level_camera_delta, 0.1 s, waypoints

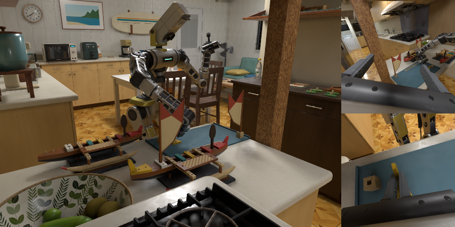R 3 496 1217, -35 71 62, 87 0 49, 7. L 282 65 1700, 0 7 -100, -92 38 3, 110. Base. Camera 1276, 0 29 96, 100 0 0

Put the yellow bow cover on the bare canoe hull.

R498468498500500501493 L500500499 B500500500
